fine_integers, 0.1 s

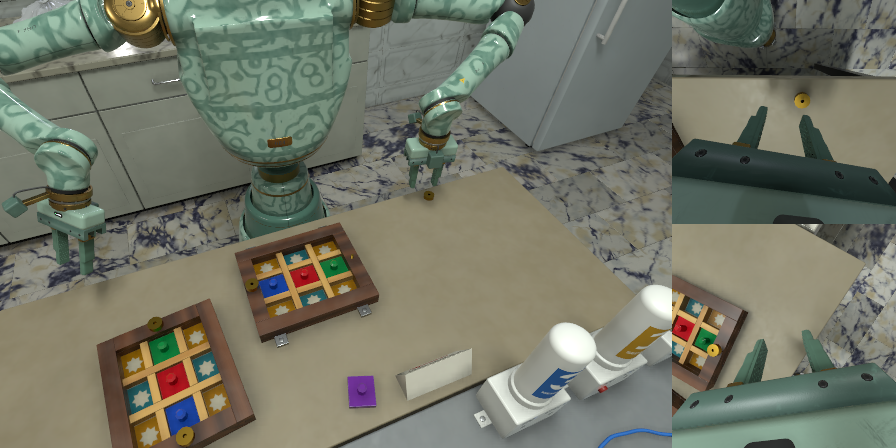R 402 -430 133, 35 -27 -89, -61 -80 0, 50. L 279 334 74, 0 -1 -100, 8 100 -1, 46. Base. Camera 971 -65 761, -65 16 -74, 24 97 1
40171,-42997,13344,27664,-9332,6495,4964,27863,33356,7436,1227,31369,-100,4603,0,0,0

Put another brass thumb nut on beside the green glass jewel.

40185,-43016,13331,27654,-9331,6490,4964,26927,35714,5675,101,31380,-122,4603,0,8,0
